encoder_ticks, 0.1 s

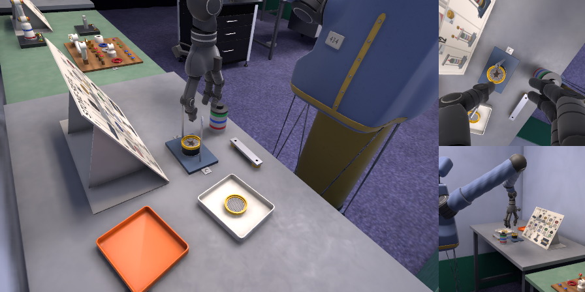R joints 128 27 -121 120 -63 23 -27, 637 -87 964, -2 0 -100, -90 -44 2, 66, tips 0 -45 177, 15 43 178, -15 44 178. Torso joints 577. Base. Camera 968 431 1347, -47 -60 -65, -82 56 8
3504,2352,668,3418,1333,2315,1746,66,0,-45,177,15,43,178,-15,44,178,577,0,0,2048

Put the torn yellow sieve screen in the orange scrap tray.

3468,2322,656,3369,1347,2291,1728,66,0,-44,176,15,44,178,-15,44,178,577,0,0,2048
